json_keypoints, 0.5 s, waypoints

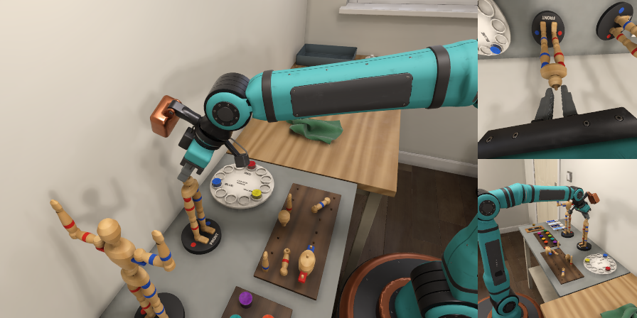R 694 202 246, 53 17 -83, -30 95 0, 16. Camera 324 562 679, 41 -66 -63, -88 -48 -7
{"arm": {"points": [630.1, 181.8, 345.7, 698.9, 185.1, 245.9, 688.1, 219.1, 245.9]}}

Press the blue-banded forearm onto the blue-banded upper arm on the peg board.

{"arm": {"points": [598.1, 175.6, 368.4, 668.6, 173.5, 268.5, 653.9, 218.8, 268.5]}}
